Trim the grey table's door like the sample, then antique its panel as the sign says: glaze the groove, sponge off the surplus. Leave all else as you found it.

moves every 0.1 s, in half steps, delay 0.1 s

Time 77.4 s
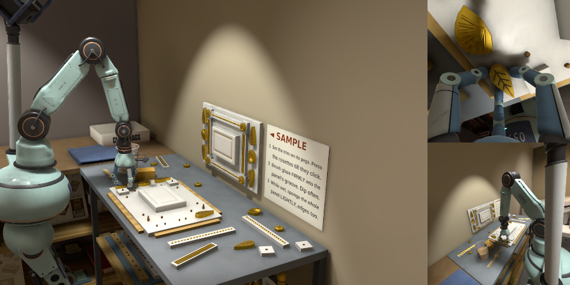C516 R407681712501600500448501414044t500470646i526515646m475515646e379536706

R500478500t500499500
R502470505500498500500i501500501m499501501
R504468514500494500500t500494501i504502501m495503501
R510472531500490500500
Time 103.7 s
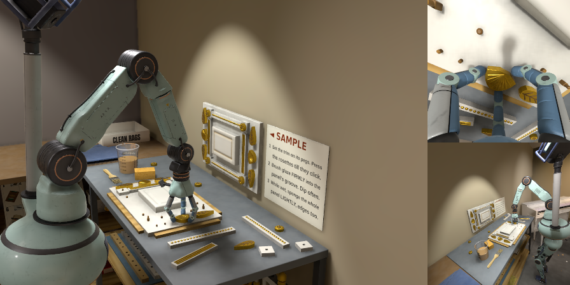C516 R474680631502600501587498549053t500465647i529517646m470517647e441540606

R500476500t500499500
R504468500t500501500i501500500
R513468501t500496500i505503500m495503499
R533474498t500496500
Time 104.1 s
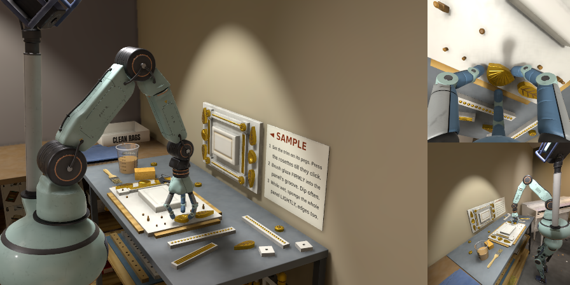C516 R474676631502600501587497549054t500464647i529517646m470517647e439538605

R554480498501498498500i504503500
R577486497t500499500
R591492496m500501500
R600498496501500498500i501500500
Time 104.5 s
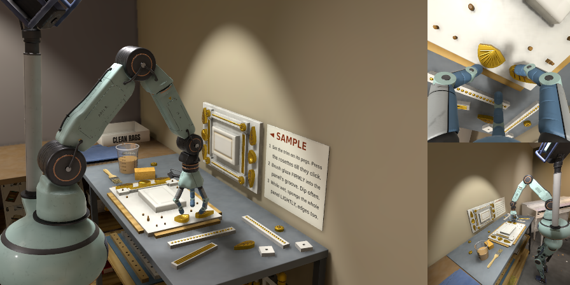C516 R485671630503600502587497550063t500460647i534520646m465519646e441538602

R608500495
R608502495500498496500
R608502495
R606502495
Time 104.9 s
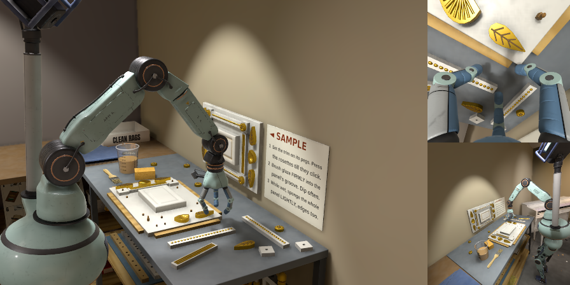C516 R508671629504600502586496550064t500460647i534520646m465520646e451546601

R609502494502500496500
R608502495
R608500495500498496500
R605500496
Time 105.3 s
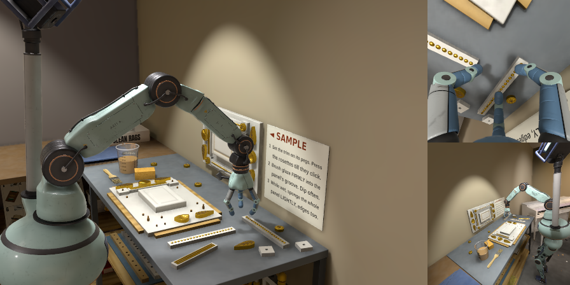C516 R531671628505600503586494550064t500460647i534520646m465520646e462559600

R599500495500500496500
R583502495
R565500497
R547500501
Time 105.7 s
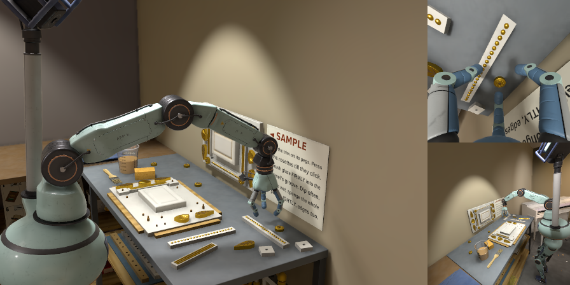C516 R552671627506600502586493551064t500460647i534520646m465520646e472577599

R531500501
R516500500
hold
hold
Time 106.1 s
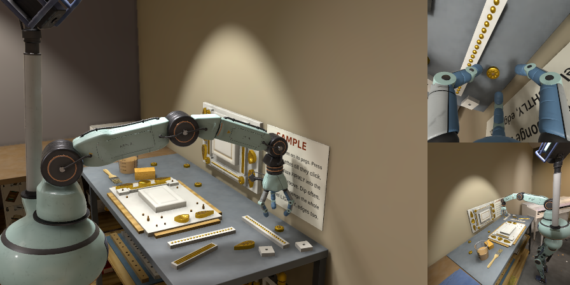C516 R559671627507600502586493551064t500460647i534520646m465520646e475589598

hold
B500498500
B500494500
B500489500
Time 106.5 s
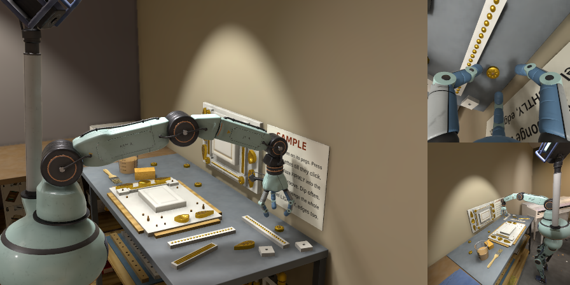C516 R560671627507600502586492551064t500460647i534520646m465520646e475588598

B500483500
B500477500
B500473500
B500470500
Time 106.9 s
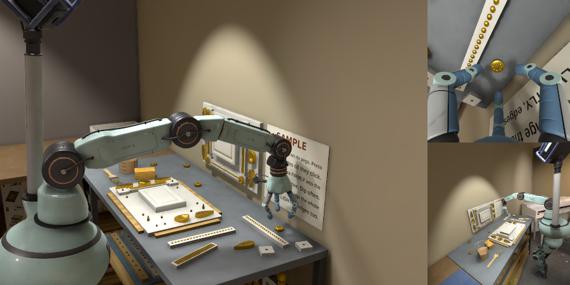C516 R563671621508600502586492551064t500460647i534520646m465520646e478588592

B500467499
B500466499
B500465500
B499466500
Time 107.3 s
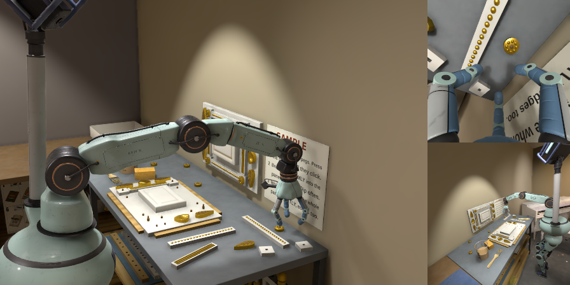C516 R570671608507600502586492551064t500460647i534520646m465520646e485588579

B499467500
B500470500
B500474500
B500478500
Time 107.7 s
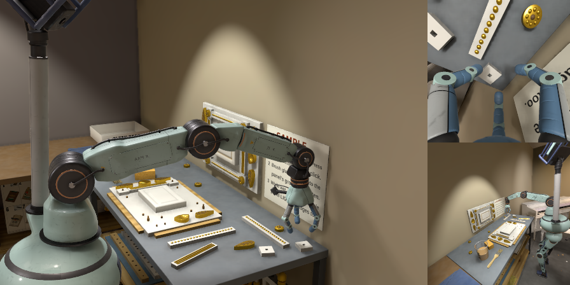C516 R577671595507600503586492551064t500460647i534520646m465520646e492588567

B500483500
B500489500
B500495500
hold
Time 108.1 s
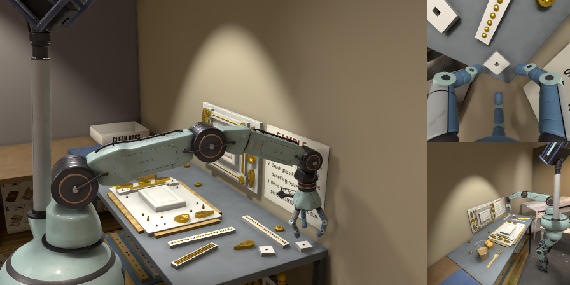C516 R581671588507600503586492551064t500460647i534520646m465520646e496588560

hold
hold
hold
R500508500
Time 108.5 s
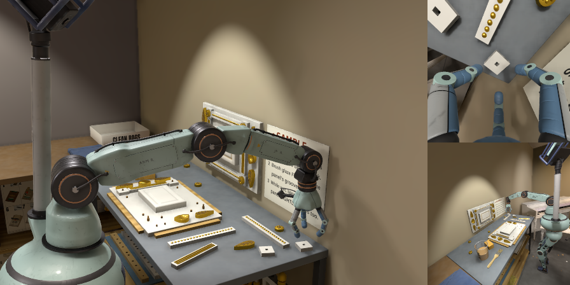C516 R580671588507600502586492551064t500460647i534520646m465520646e496588560

R497518501
R497530501500498500500
R497536501
R498538499
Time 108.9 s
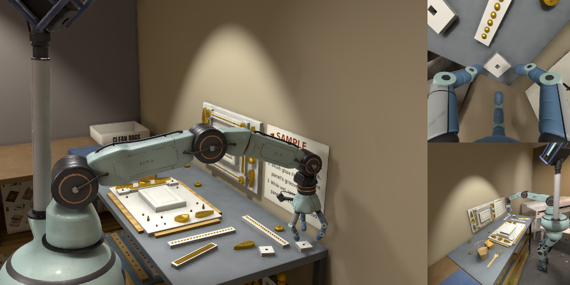C516 R580675588507600502586492551064t500460647i534520646m465520646e496590560

R498536499
R498528499
R500520500
R500510500
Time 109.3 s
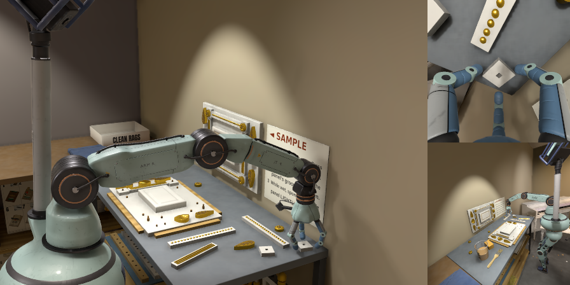C516 R580682588507600503585492552064t500460647i534520646m465520646e497593560

R500504500
hold
Rt500505500i496498500m504498500
hold
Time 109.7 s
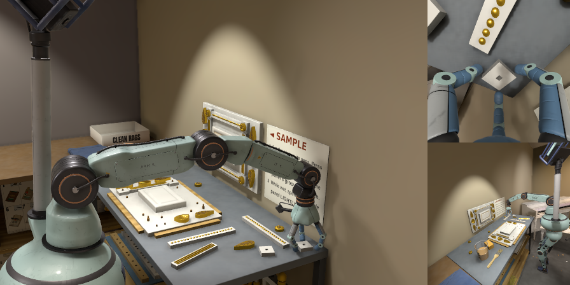C516 R580684588507600503585492552064t500460647i534520646m465520646e497594560

Rt500505500i496498500m504498500
Rt500505500i496498500m504498500
Rt500505500i496498500m504498500
Rt500505500i496498500m504498500
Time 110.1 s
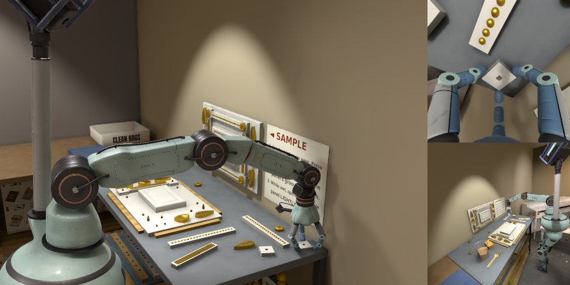C516 R580684588507600503585492552052t500467647i530517646m470517646e497594560

Rt500502500i499499500m501499500
Rt500504498i495496498m505496498
Rt500505498i493496498m507495498
Rt500507498i492495498m508495498
Ri492496498
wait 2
R500488500
R499476502500498500500
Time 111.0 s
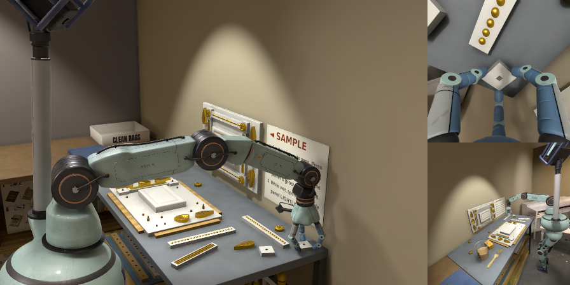C516 R580684588507600503585492552048t500469647i528516646m471517647e497594560

R493462505
R484456512500498500500
R467456527500498500500
R447464542500496500500
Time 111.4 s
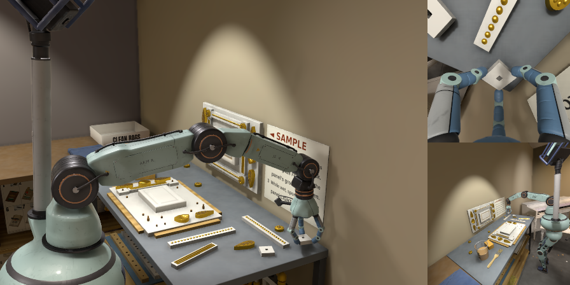C516 R578676589508600503585492553048t500469647i528516646m471517647e495587560

R432476554500496500500
R422486562499496502500
R420494563499494502500
R419498565502494501500
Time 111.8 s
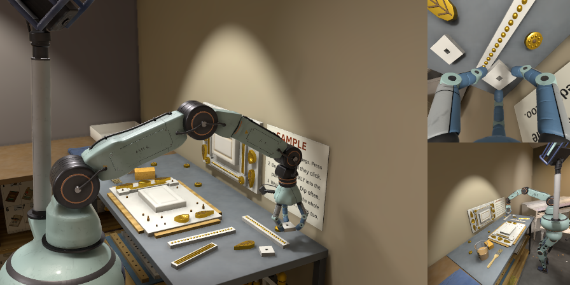C516 R564671600508600503583492555048t500469647i528516646m471517647e488572566

R416498565502494501500
R418498562499492502500
R420500563499492502500
R419500565499494502500
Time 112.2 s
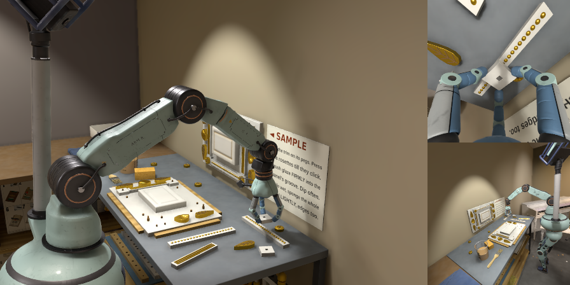C516 R546670614507600503580492559048t500469647i528516646m471517647e479563573

R418500566502494501500
R418500566502492501500
R417500564499492502500
R417500564499494502500
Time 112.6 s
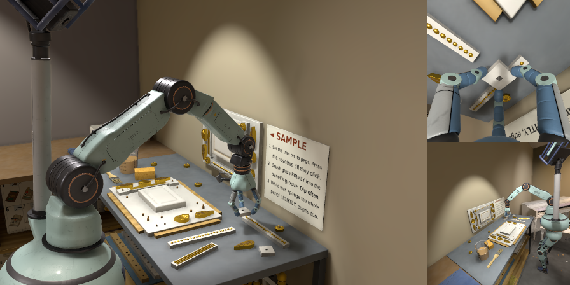C516 R528670629507600504577492563048t500469647i528516646m471517647e470558580

R419500565502494501500
R421498564502494501500
R423500560500496500500m509496498
R428500556500496500500
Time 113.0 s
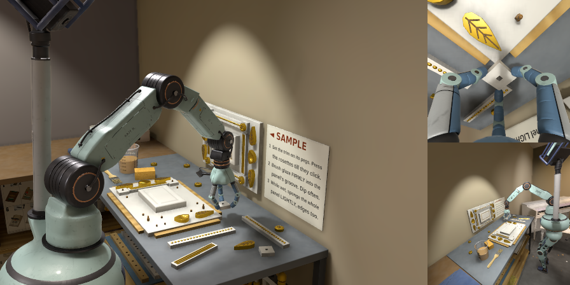C516 R510670643506600504574492567048t500469647i528516646m471517647e462556587

R440500547
R451500539501498503500
R467500527
R480500516500498500500
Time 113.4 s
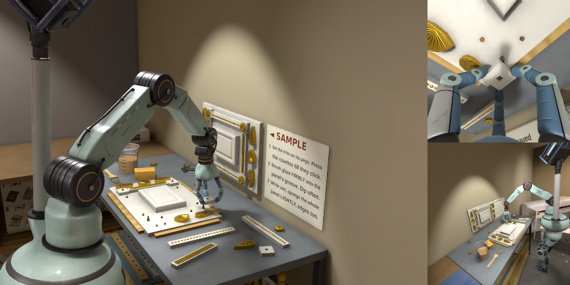C516 R496670653506600504573493568048t500469647i528516646m472517647e455556593

R489500508
hold
hold
hold
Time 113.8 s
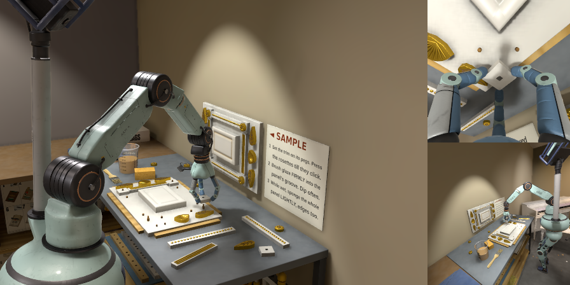C516 R493671656506600504572493569048t500469647i528516646m472517647e453556594

R500506500t500505499i492497498
R499514502500502500500
R499518502
R500518500
R500516500
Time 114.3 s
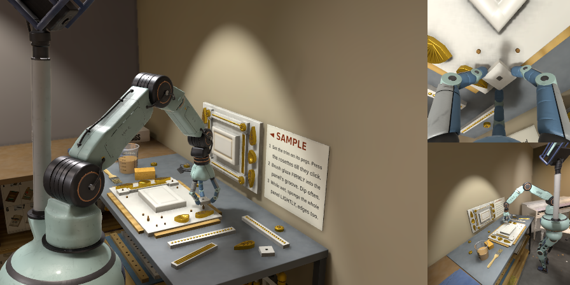C516 R493673656506600504573493568048t500469647i528517646m472517647e454557595

R500516500
R500516500
R500516500
R500516500
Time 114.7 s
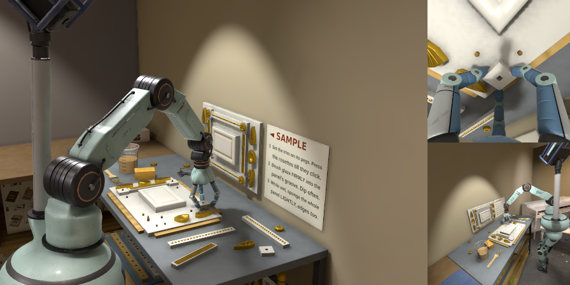C516 R493677656506600504573493568048t500469647i528517646m472517647e454559596

R500514500
R500508500
hold
hold
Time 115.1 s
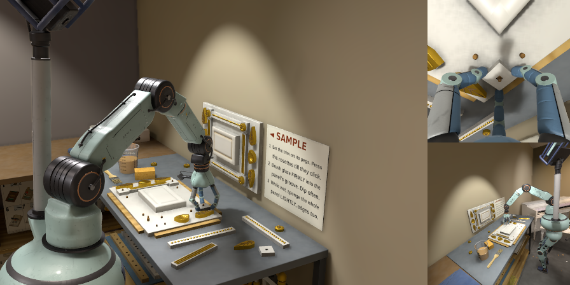C516 R493679656506600504573493568048t500469647i528517646m472517647e455561597

Rt500503499i496499499m504498499
Rt500499500i499500500m501500500
Rt500498500i502501500m498501500
Rt500496500i504502500m496502500
Ri503502500
Rt500496500i501501500m499501500
Rt500498500m500499500
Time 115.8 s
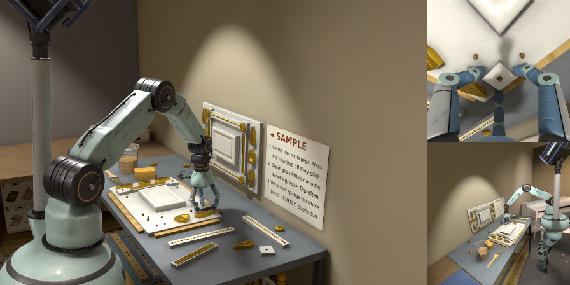C516 R493679656506600504573493568057t500465647i532519647m468519647e455561597

Ri499499500m501499500
R500494500
R500484500
R501474498
R503468495
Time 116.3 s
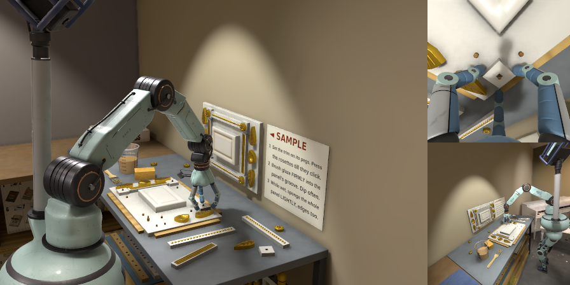C516 R493677656506600504573493568056t500464647i531518647m469518647e455560596

R511470483t500496500i504502500m497502500
R522474469
R533482452499498502500
R545488436499496502500
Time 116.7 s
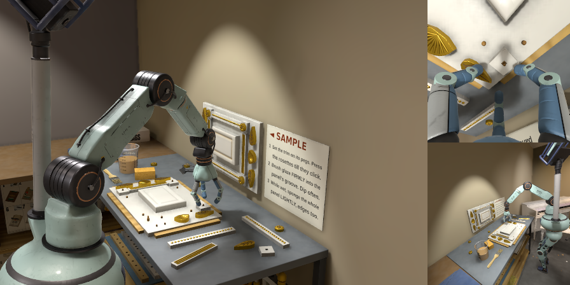C516 R497671651506600504572493569063t500460647i534520647m467520647e455555593

R553494424497496501500
R557496417496496503500
R559498414498496504500
R559500414499494502500
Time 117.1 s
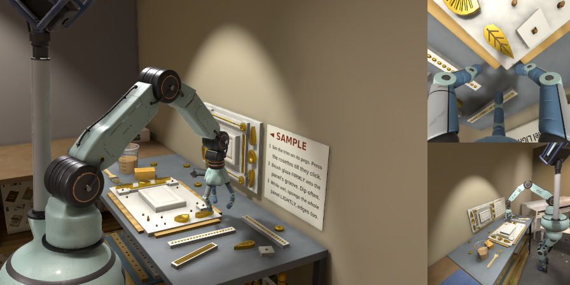C516 R508670634504600503570495571064t500460647i535520647m466520647e460551584

R559500414497494501500
R559500414496494503500
R559500414498494504500
R558500416499494502500
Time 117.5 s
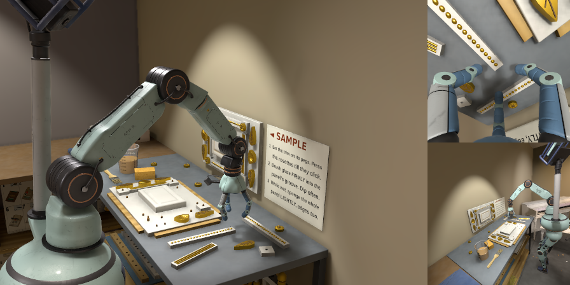C516 R521670615502600502567497574064t500460647i535520647m466520647e467550575

R558500416497496501500
R558500416497496501500
R557502417497496501500
R555502421497496501500
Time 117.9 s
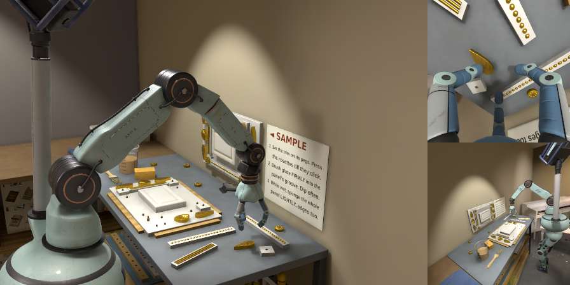C516 R534669596501600501564498577064t500460647i535520647m466520647e474551566

R548504430497496501500
R539506442
R529506456
R518508471499498502500
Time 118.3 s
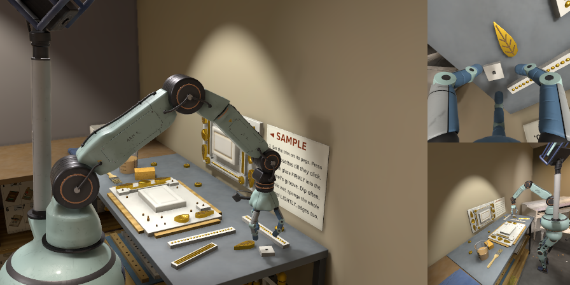C516 R544671582500600500562500578064t500460647i535520647m466520647e480553559

R509506487
R505504496
hold
hold
R500500500
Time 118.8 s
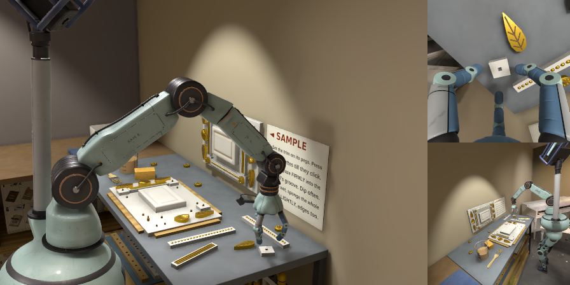C516 R546672579500600500562500579064t500460647i535520647m466520647e482555557

R500504500
R500512500
R500524500
R501534498
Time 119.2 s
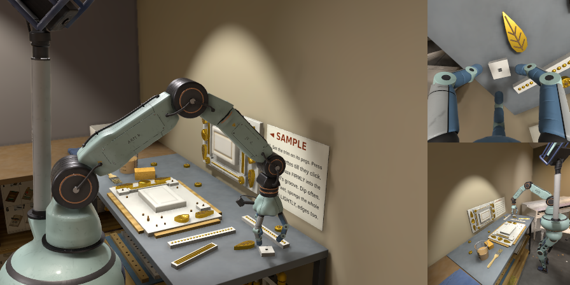C516 R546673579500600500562500579064t500460647i535520647m466520647e482556557

R499538497501500498500
R498540499
R500534500
R500524500
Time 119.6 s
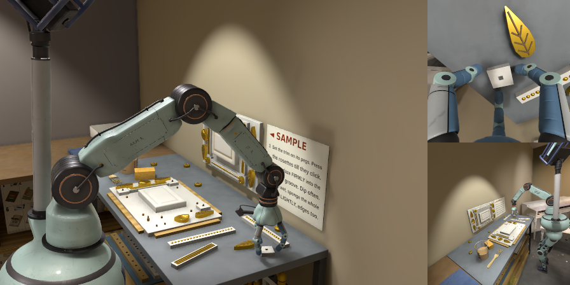C516 R546682579500600500562500579064t500460647i535520647m466520647e485560558

R500514500
hold
hold
Rt500506500i496497500m505497500
hold
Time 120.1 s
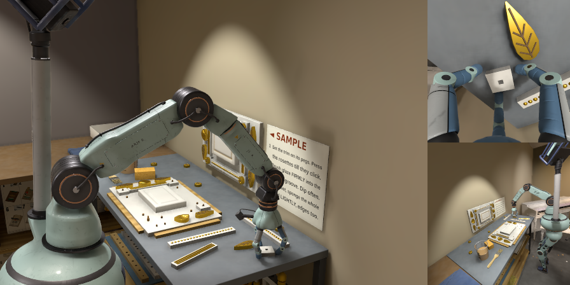C516 R546684579500600500562500579064t500460647i535520647m466520647e486562558

Rt500506500i496497500
Rt500506500i495498500m505497500
Rt500506500i495498500m505497500
Rt500501500i495498500m501499500
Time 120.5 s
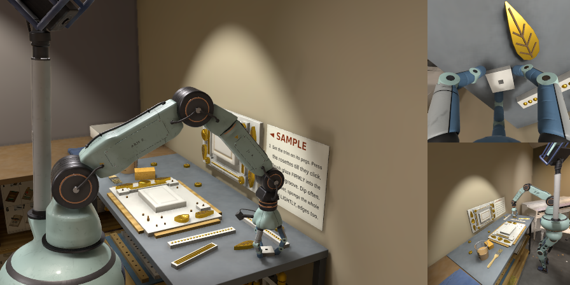C516 R546684579500600500562500579052t500467647i530517647m471517647e486562558

Rt500503499i497498499m504497499
Rt500507498i493495498m508495497
Rm509495497
Rt500507498i494496498
hold
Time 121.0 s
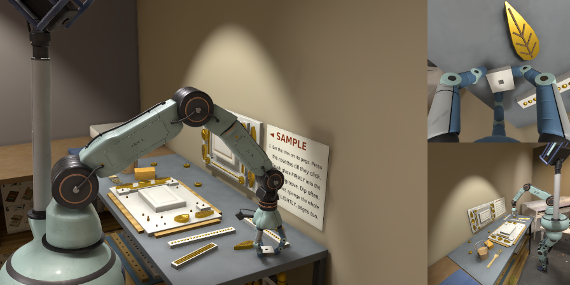C516 R546684579500600500562500579049t500468647i528516647m472517647e486562558

hold
R500488500m507494498
R497474501
R491462504500498500500
